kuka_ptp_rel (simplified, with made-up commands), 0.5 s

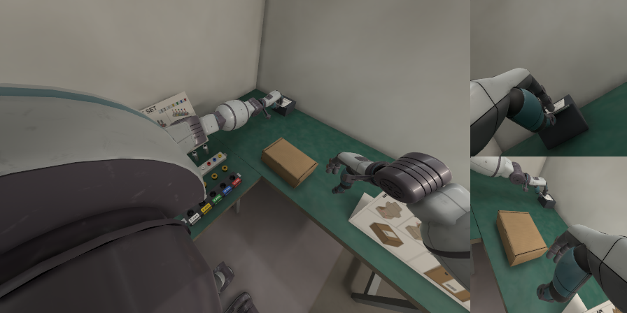R joints 73 39 -74 123 44 -71 43, 568 28 1005, 0 0 -100, 78 62 0, 62, tips 21 16 153, 30 99 155, 6 99 155. L joints 50 42 -35 54 35 3 18, 936 554 889, 70 3 -71, -71 -2 -70, 4, tips 22 -46 154, 30 -71 154, 6 -69 155. Torso joints 543. Base. Camera 111 56 1513, 40 46 -80, 75 -66 0

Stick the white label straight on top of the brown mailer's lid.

L: GRIP(0.4)
L: SET_thumb({thumb_x 1.9, thumb_y -19.1, thumb_z -7.8})
L: SET_index({index_x -0.5, index_y 12.0, index_z -4.7})
L: SET_middle({middle_x 0.4, middle_y 4.1, middle_z -2.9})
